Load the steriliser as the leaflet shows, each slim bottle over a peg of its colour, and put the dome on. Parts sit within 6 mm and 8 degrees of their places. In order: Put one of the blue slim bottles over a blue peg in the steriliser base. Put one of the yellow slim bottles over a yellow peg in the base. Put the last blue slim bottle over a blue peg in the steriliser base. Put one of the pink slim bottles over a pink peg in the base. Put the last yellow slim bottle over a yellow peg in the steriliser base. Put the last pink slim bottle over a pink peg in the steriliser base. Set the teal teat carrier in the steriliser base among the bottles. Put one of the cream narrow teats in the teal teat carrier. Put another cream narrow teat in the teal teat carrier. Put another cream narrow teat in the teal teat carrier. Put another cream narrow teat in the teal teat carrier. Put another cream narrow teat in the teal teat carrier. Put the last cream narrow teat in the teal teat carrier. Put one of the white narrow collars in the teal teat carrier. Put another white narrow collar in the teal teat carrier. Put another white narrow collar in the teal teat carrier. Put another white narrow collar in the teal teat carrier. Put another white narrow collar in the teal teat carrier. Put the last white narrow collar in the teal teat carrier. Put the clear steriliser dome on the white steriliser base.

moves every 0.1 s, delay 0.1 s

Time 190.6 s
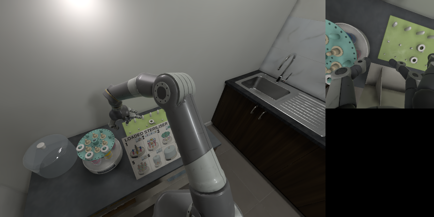C544 R435673390492599510577500563052t500461676i530624657m500536678r470625657e509557328

R527526536501506501500
R529526535502506501500e511518518
R530526534502507501500e513519518
R531526534502507501500
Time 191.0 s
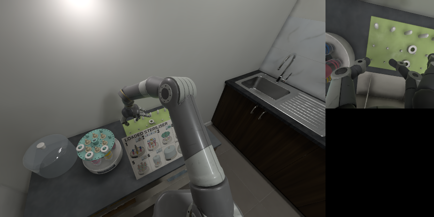C544 R447684406492599512583500556052t500461676i530624657m500536678r470625657e512565336

R532526533502506500500
R533526531501506500500
R534525530501506501500
R535525529502506501500
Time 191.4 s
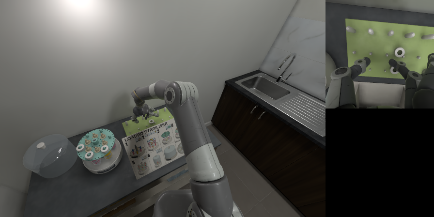C544 R462696421493599514588500547052t500461676i530624657m500536678r470625657e517575344

R531523525502506501500
R525518519501505500500
R518513513501503500500
R511507508501502500500
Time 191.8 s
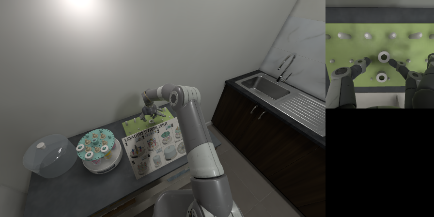C544 R474706431493599515592500540052t500461676i530624657m500536678r470625657e522583349

R505503504
R502501502
hold
R501500500
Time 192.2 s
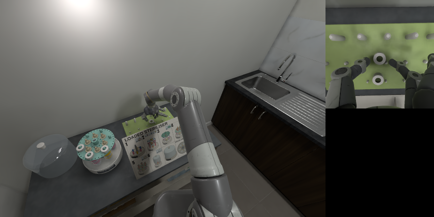C544 R477707432493598516592500539052t500461676i530624657m500536678r470625657e523585350

hold
hold
R500508500t500498500m500502500
R501516499500501500500
R501518499
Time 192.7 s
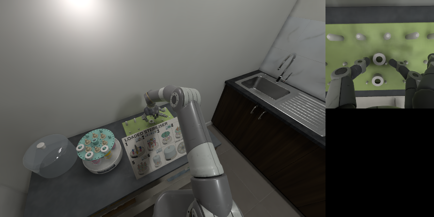C544 R477710433493598516592500539053t500461676i530624657m500537678r470625657e523586350

R500513500
R500508500
R500505500e503504502
R500503500
